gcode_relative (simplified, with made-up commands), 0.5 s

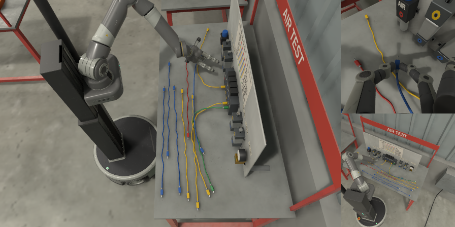R 679 183 94, 54 36 -76, 54 -84 -1, 7, tips 0 -18 174, 30 125 157, 0 12 177, -30 127 155. Base. Camera 343 -923 1368, 3 50 -87, 97 -21 -8

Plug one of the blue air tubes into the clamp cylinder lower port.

G91 G1 X25.9 Y5.3 Z4.9 A0.2 B0.2 C-19.9 S0.5
